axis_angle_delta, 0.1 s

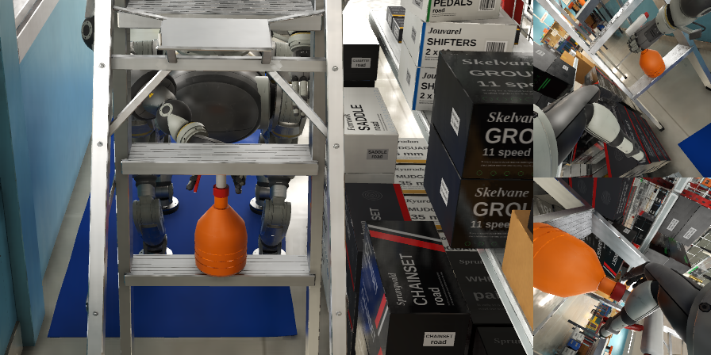R 740 15 540, 94 -6 -34, 6 100 0, 80, tips 12 -9 104, 18 84 105, 3 84 105, -11 84 102, -24 84 88. L 470 188 604, 0 0 -100, -100 0 0, 81, tips 13 10 103, 18 -89 104, 3 -89 105, -11 -90 102, -24 -88 86. Camera 2254 34 1327, -89 5 -45, 4 100 3

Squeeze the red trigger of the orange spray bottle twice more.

right position: 0.1 0.1 0.0; gripper: 7.0; thumb: 0.0 0.8 0.1; index: 0.0 -0.5 0.0; middle: 0.0 -0.5 0.0; ring: 0.0 -0.6 0.0; little: 0.1 -0.4 0.2
